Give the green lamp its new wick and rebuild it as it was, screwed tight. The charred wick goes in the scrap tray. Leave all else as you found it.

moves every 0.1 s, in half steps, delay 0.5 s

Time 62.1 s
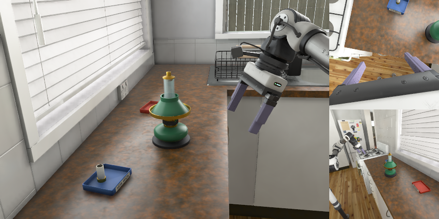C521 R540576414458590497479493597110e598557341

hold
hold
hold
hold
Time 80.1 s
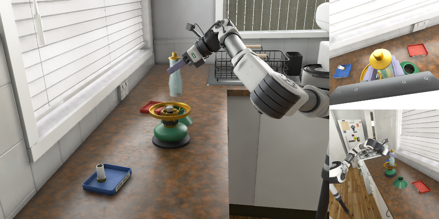C521 R502569522422558525531500595037e560561420

R540554597502526501500
R540556595500526500500e461526566
R538558592500524500500
R533558580500520500500
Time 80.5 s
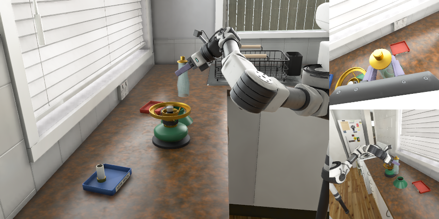C521 R511578544428558539547500588037e550562432

R521554551501512498500
R510544521501506498500
R503526504
hold
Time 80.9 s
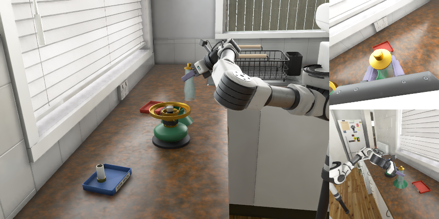C521 R519590564436557551562500578037e542566445

hold
hold
hold
hold
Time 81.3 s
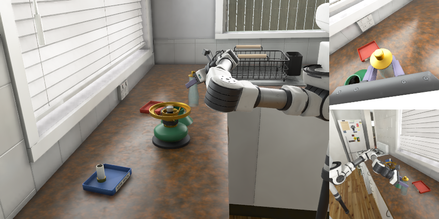C521 R524601576442558557570499571037e537571454

R500512500
R500522500
R500524500
R500520500500500500513
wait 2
